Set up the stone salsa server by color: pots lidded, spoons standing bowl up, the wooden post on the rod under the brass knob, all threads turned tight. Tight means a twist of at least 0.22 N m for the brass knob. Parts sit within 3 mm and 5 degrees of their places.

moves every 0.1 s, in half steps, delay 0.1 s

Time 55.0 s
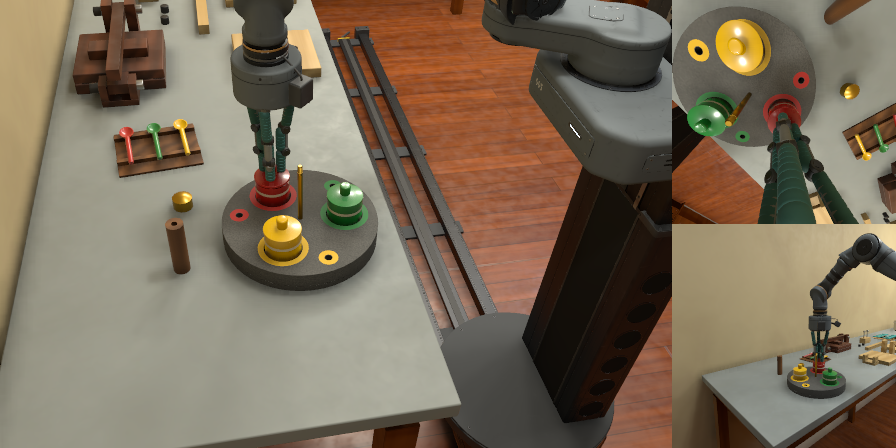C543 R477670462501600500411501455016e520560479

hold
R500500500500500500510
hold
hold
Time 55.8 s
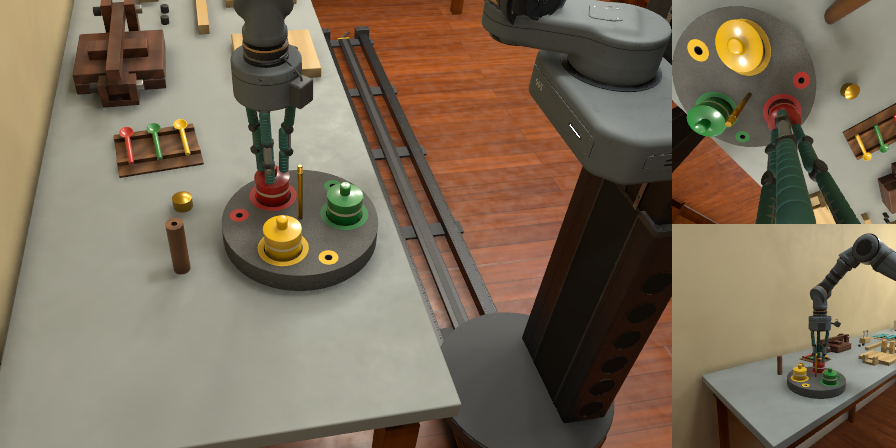C543 R477670462501600500411501455026e520560479

R500462500
R500460500
R500468500
R500480500
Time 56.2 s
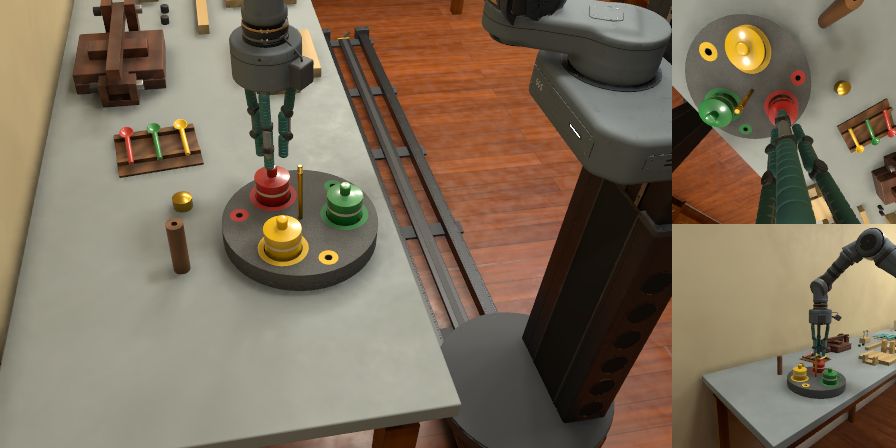C543 R477662462500600500411500455026e523556480

R500490500
hold
hold
hold
B500497500
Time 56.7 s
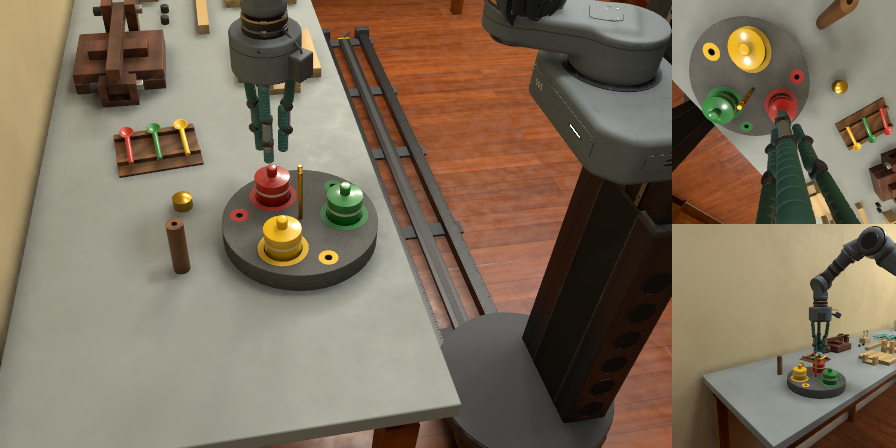C543 R477660462501600500411501455026e524555480

B500487500
B500472500
B500458500
B500448500
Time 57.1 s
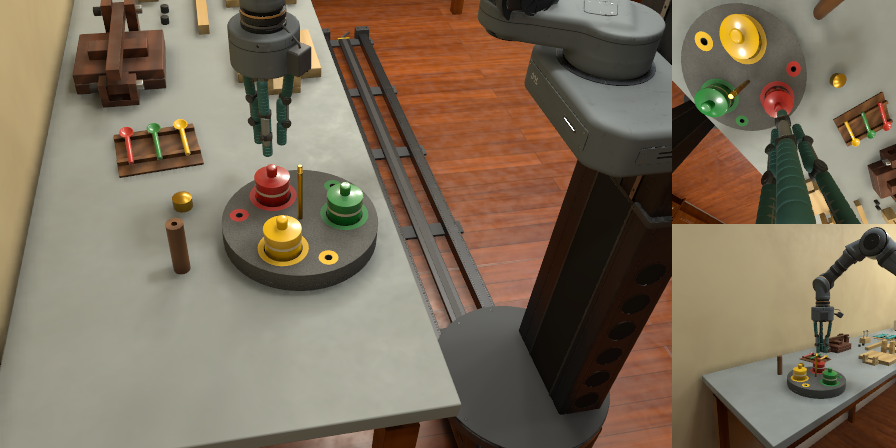C543 R476660469501600501411501455026e523555485

B500442500
B500440500
B500442500
B500448500
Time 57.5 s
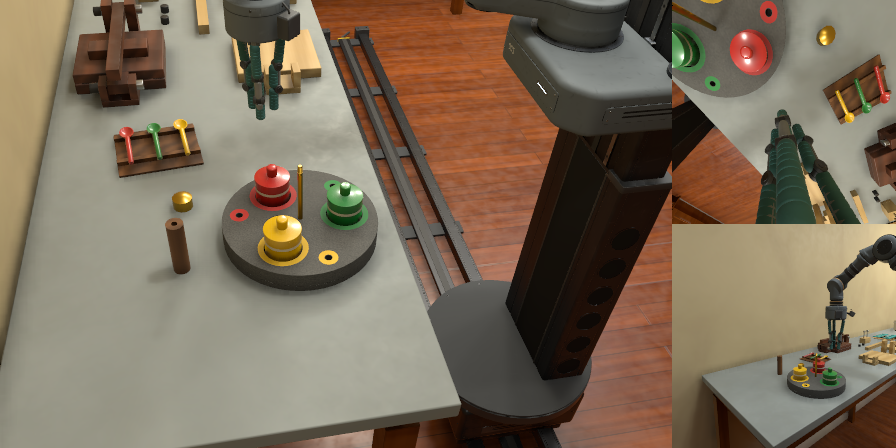C543 R471660495501600500411501455026e518555509

B500458500
R500500496502500499500 B500469500
B500483500
hold
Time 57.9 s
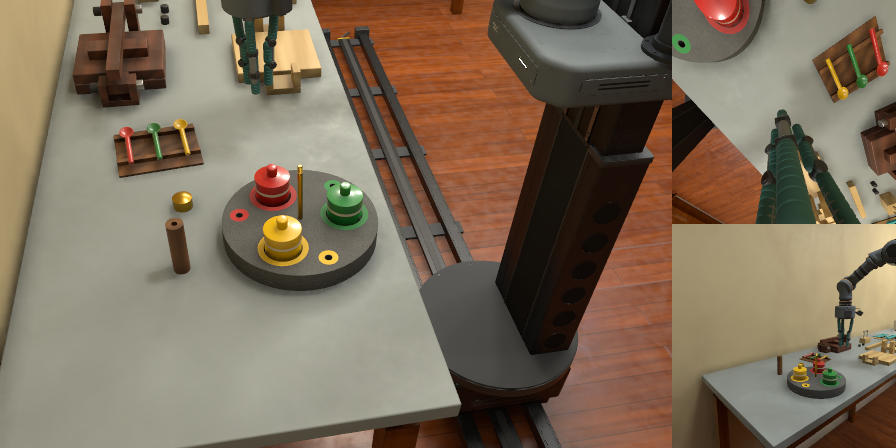C543 R467660512501600500411501455026e514555528

hold
hold
hold
hold
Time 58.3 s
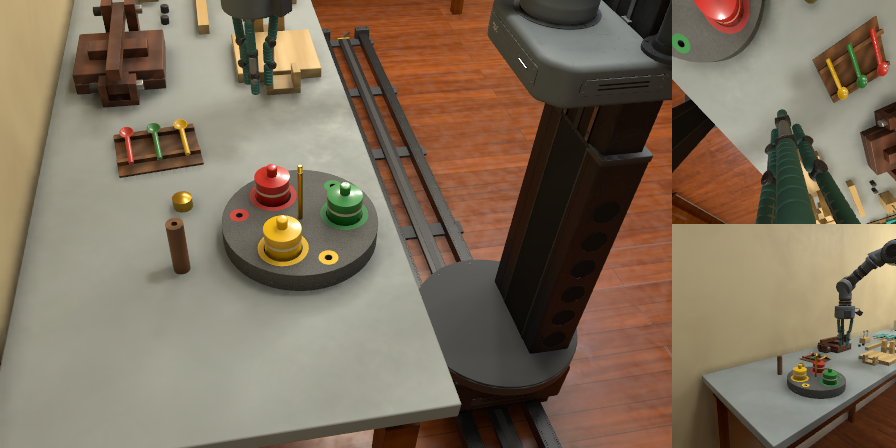C543 R467660511501600501411501455026e514556529

hold
hold
hold
R493504499497512497497
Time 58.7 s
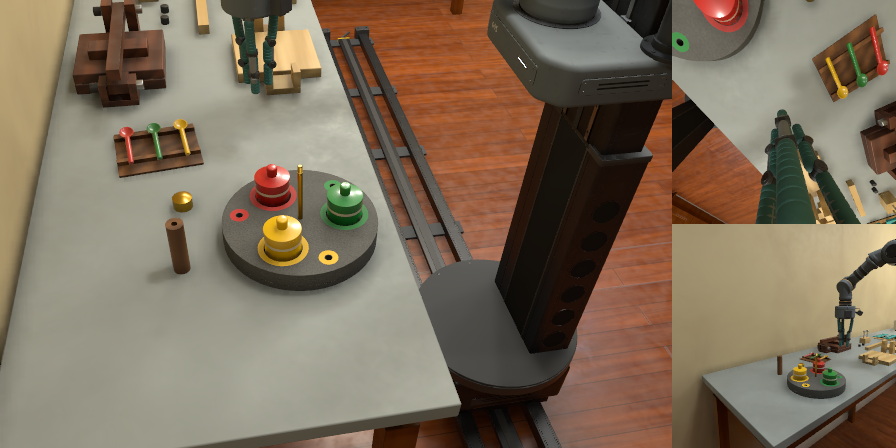C543 R467660511501600500411501455026e514556529

R487508499492524493500
R479514496488536488500
R473516494486546484500
R470516496484550483500
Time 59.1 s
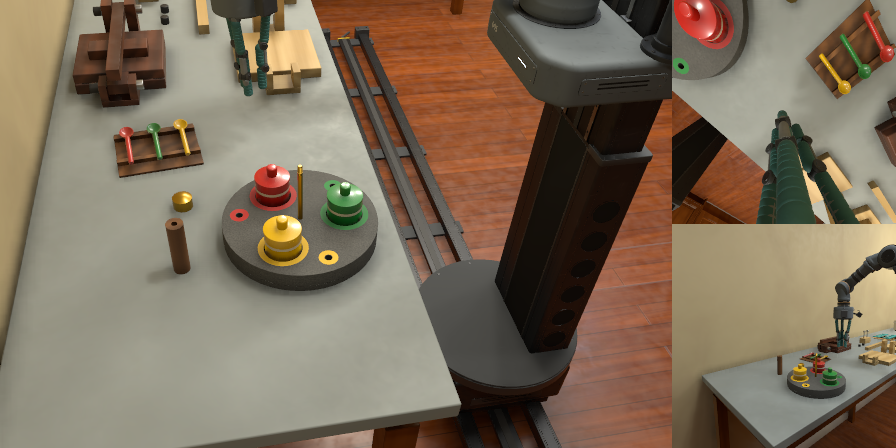C543 R464662511507599493404505474023e509559530

R470516496485550485500
R472516495485550485500
R472516495485548485500
R470516496485550485500
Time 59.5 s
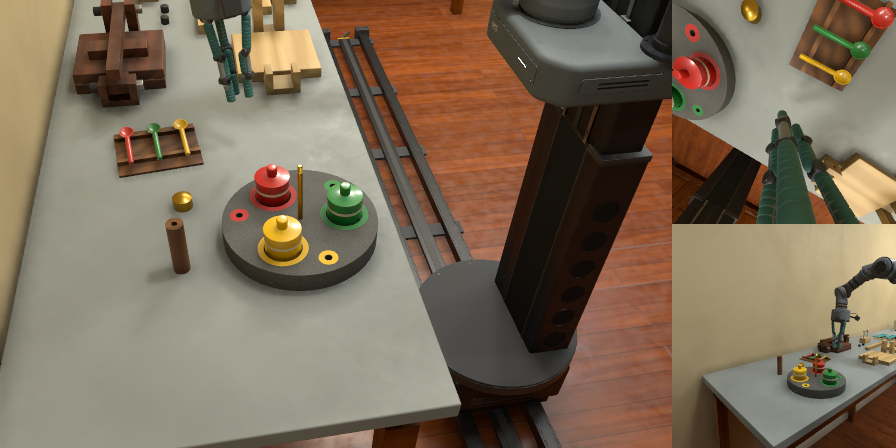C543 R457665510515596478402517510023e500568534

R469516494485550485500
R469516494485550485500
R469516494485550485500
R469516494485550485500
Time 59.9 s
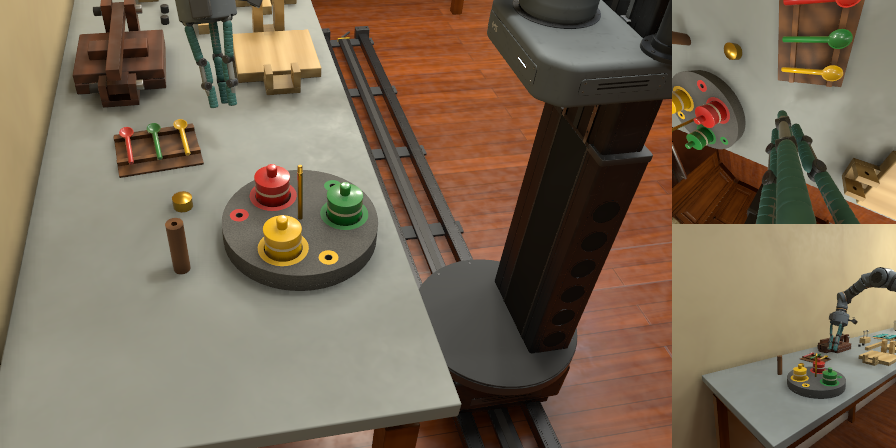C543 R451669509515591461415532543023e495578540

R467516495483550486500
R468516497483550486500
R468516497485550485500
R468516497485550485500
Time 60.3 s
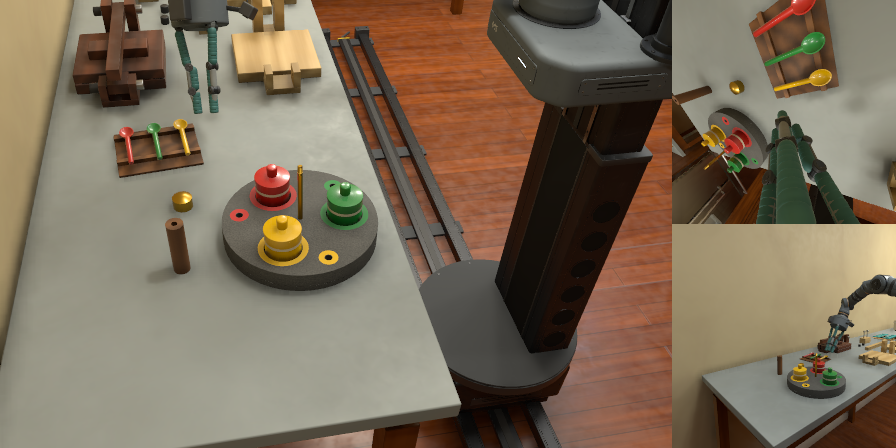C543 R444672508508584446441548565023e492585545

R469516494485550485500
R470518496486550484500
R472516495487548486500
R475516498488544488500
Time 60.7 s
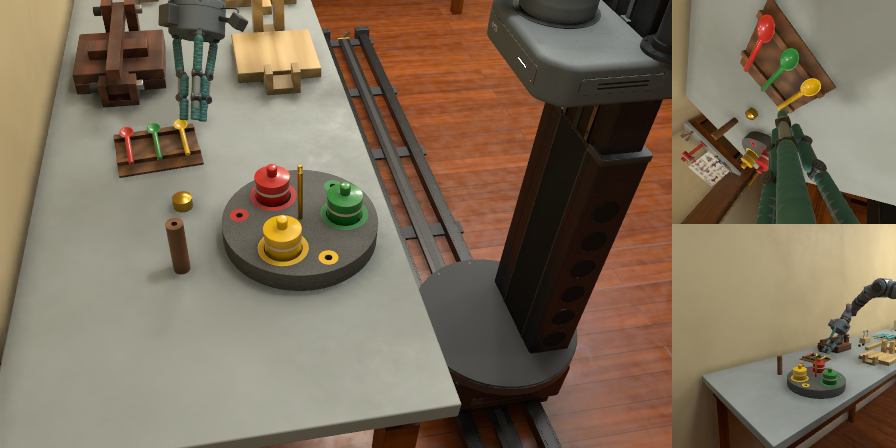C543 R437676507496577437475561575023e491589549

R479516498489538490500
R482518499492524493500
R486518498497510497500
R493512499
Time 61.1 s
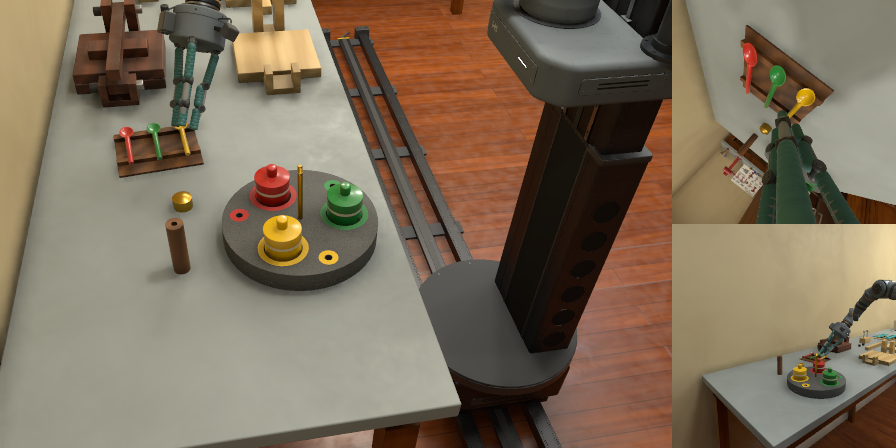C543 R433680506487573433497567574023e490590550

R498504501
hold
hold
hold
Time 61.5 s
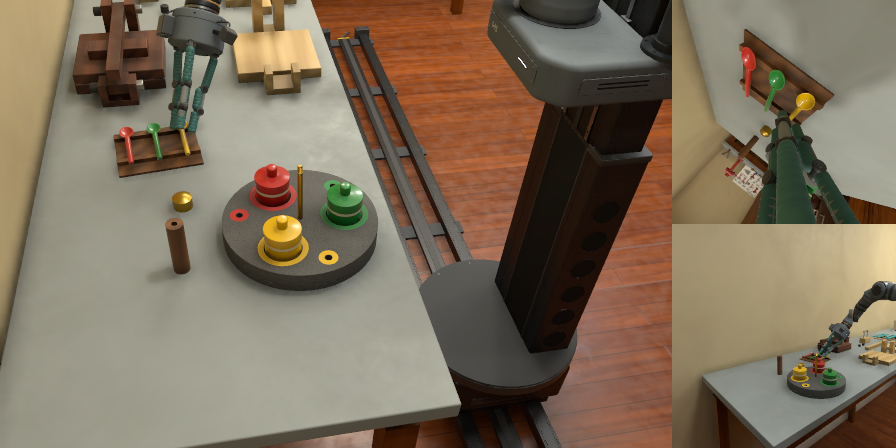C543 R432681506486573433497567574023e490592550

hold
R498510501
R496520502499498498500
R498524501
R498522501
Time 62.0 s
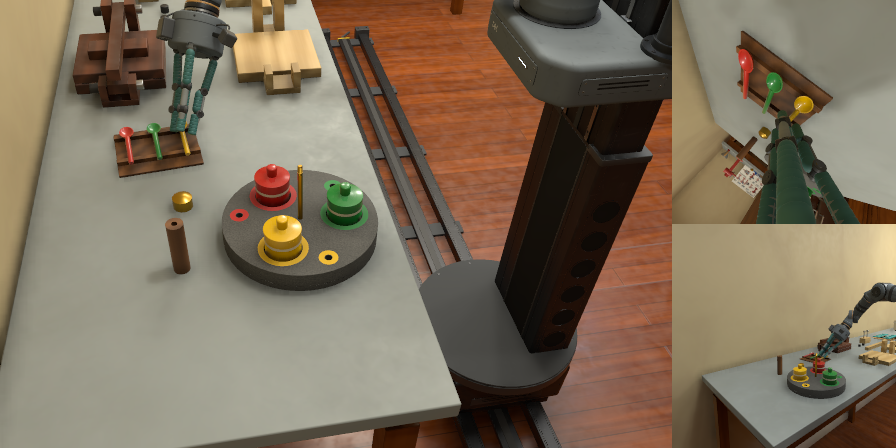C543 R432683506487573433497567574023e489595551

R500512500
hold
hold
R500500500500500500485
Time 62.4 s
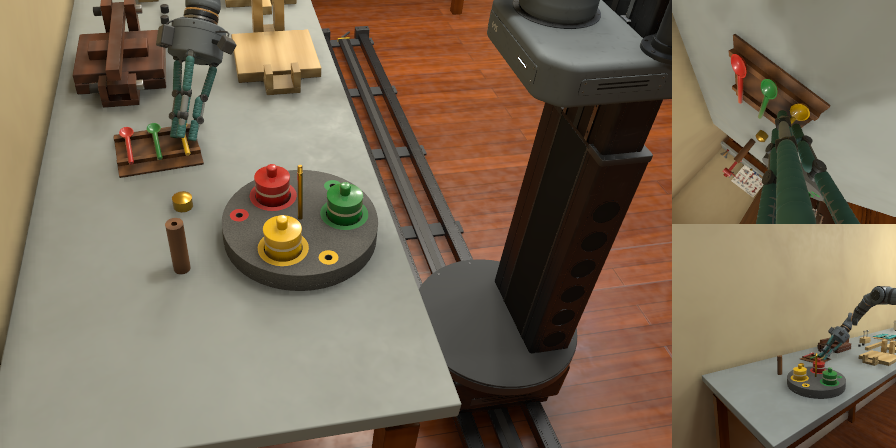C543 R432686507487573433497568574023e489598551

hold
R500502500
hold
hold
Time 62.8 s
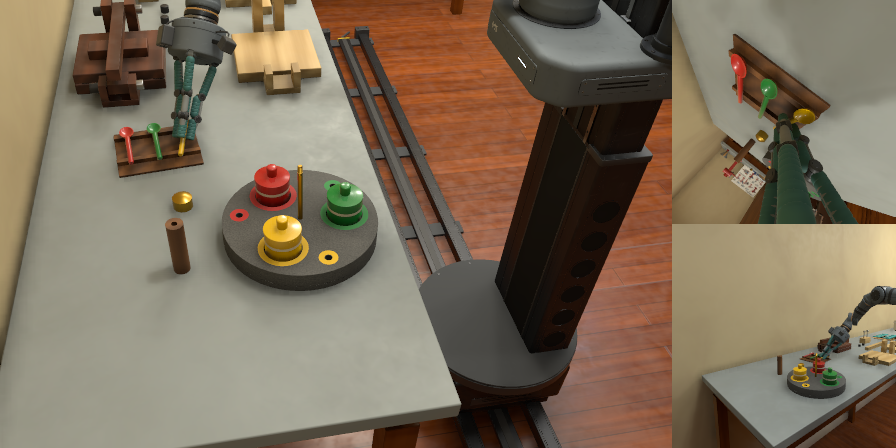C543 R432686507487573433497568574013e489598551

hold
hold
R500500500500500500505
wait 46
R507480490503500501500
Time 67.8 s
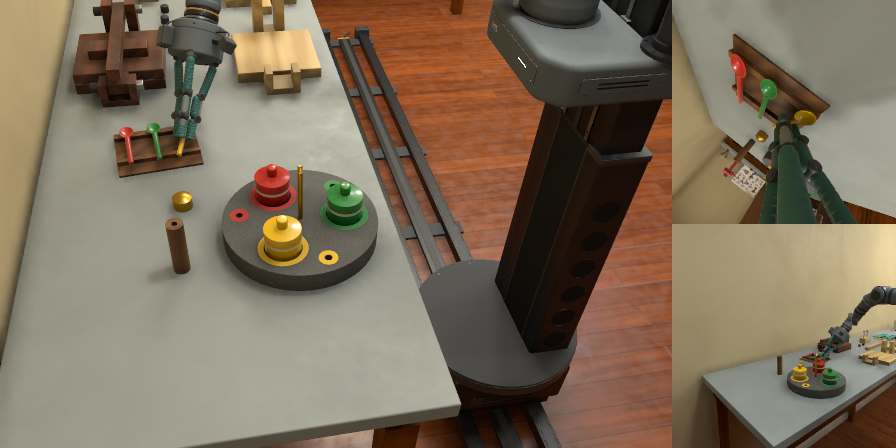C543 R432686507487573433497568574011e489598551

R517460479505498502500
R531452462516492506500
R544458447527486512500
R554462434533484514500
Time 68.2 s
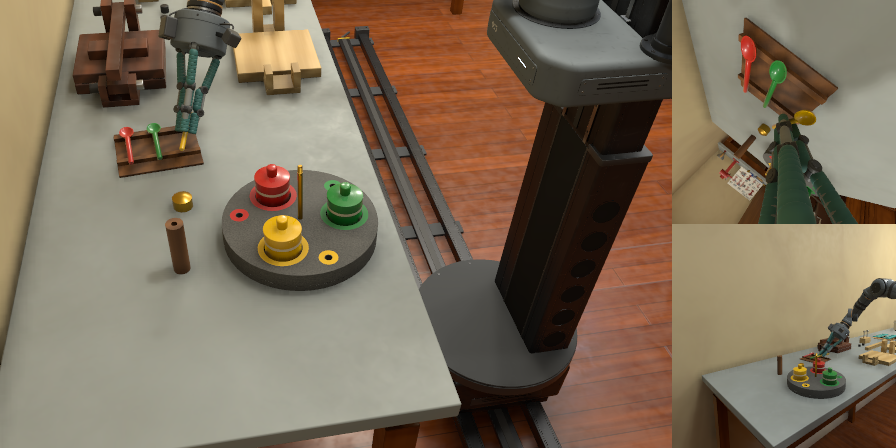C543 R435679503486576436494564577011e491586546

R557464431534484513500
R557464431534486511500
R557466431534486511500
R557468433533484514500
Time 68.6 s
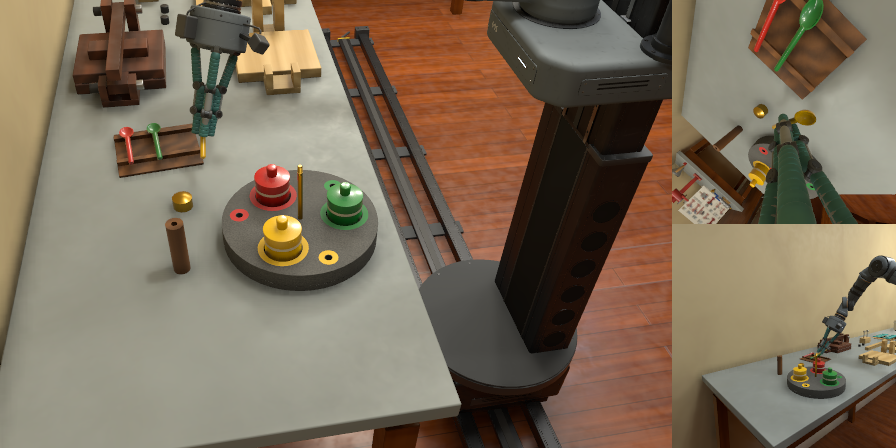C543 R447671488483588455479542589011e501565528

R557466431533484514500
R555464432534486513500
R554464430534486513500
R556466429535486515500
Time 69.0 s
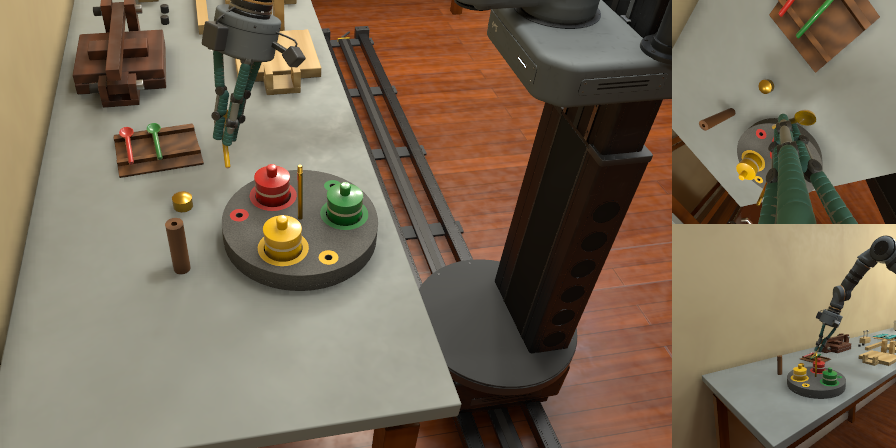C543 R459664474478594474466517592011e516554508

R555466432535486515500
R553464432535488515500
R551462433533488516500
R550466436533488516500
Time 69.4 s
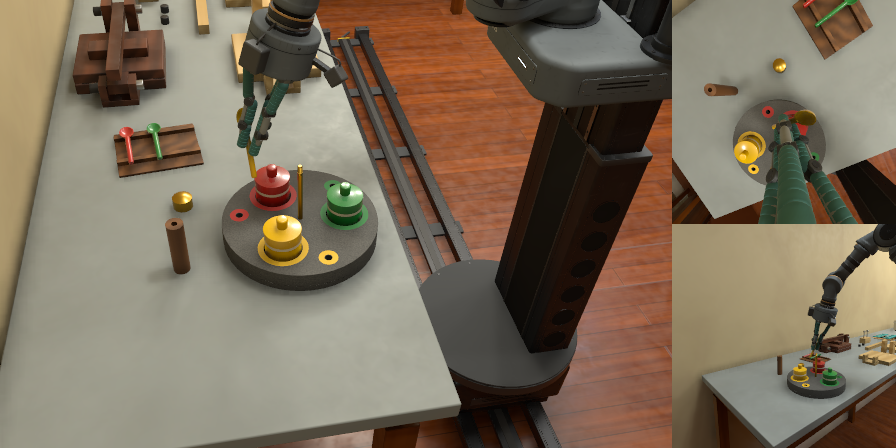C543 R472656459470595495455491589011e532549488

R550472436533486516500
R550482436533486516500
R552492435534488518500
R553506437534486518500
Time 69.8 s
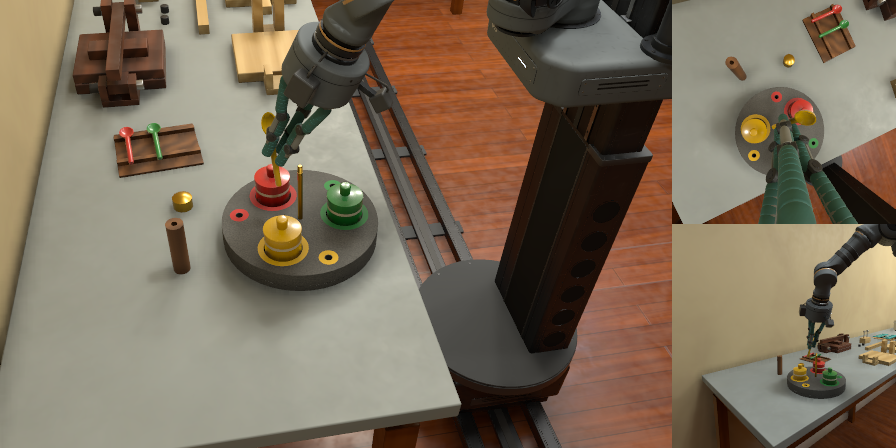C543 R483651446460590514449465579011e545550472

R553520441533486516500
R551538448533486514500
R549552452531486515500
R541556460528486514500
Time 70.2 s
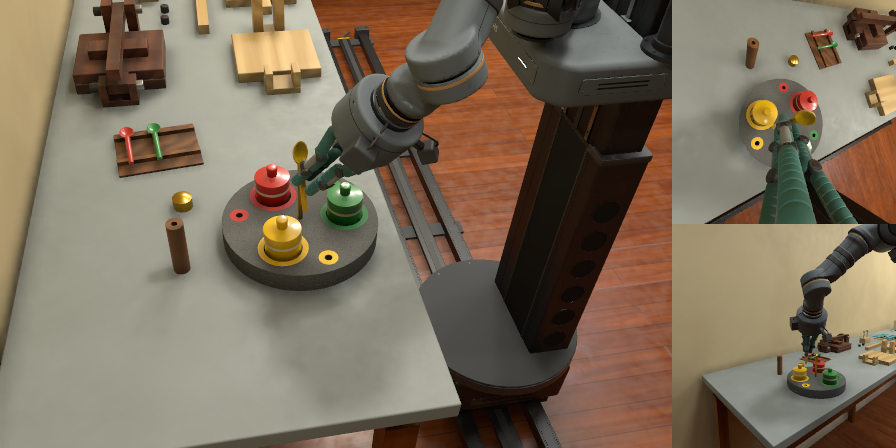C543 R495655433448579531447441561011e555561452

R535552467525488511500
R523544479514494507500
R512532488
R503518497
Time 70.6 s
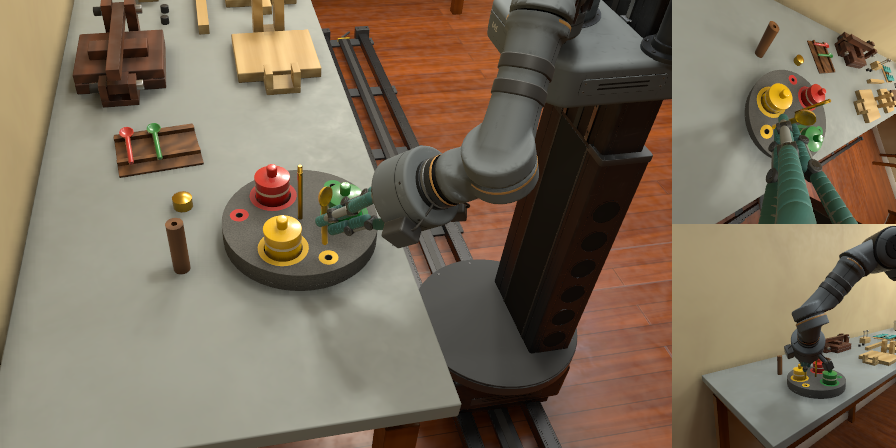C543 R502666426439568540449427545011e562576438

R502506499499498498500
hold
hold
hold
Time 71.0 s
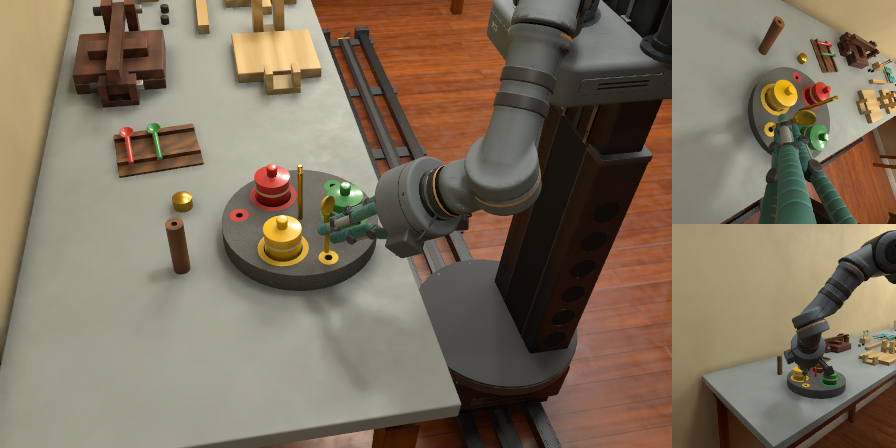C543 R503668425439568539448427545011e563578437

hold
R500502500
R501506502501500502500
R503510501500500504500
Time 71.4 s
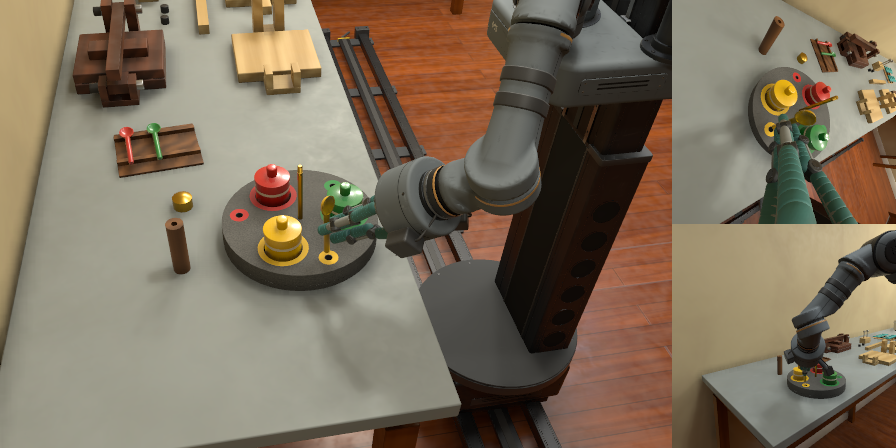C543 R503669425439568539448427545011e563578437

R504510500500500504500
R504510500502500504500
R503510501
R500510500
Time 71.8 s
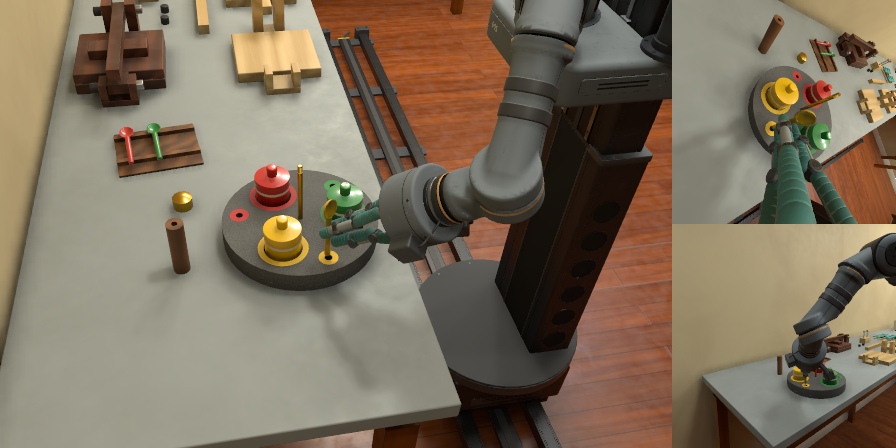C543 R504671426437566540450426544011e564580436

R500510500
R500512500
R500512500
R500512500
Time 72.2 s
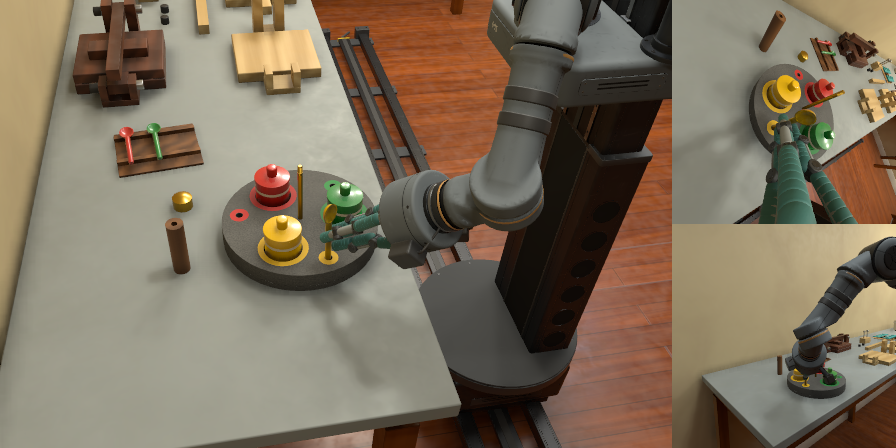C543 R504673426437566540450425545011e563582435

R500510500
R500510500
R500510500
R500512500
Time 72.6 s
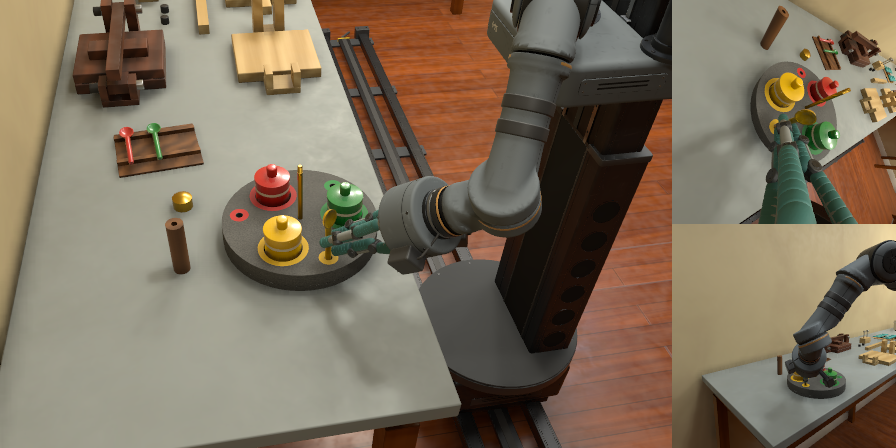C543 R504675426437566540450426544011e563583435

R500512500
R500510500
hold
hold
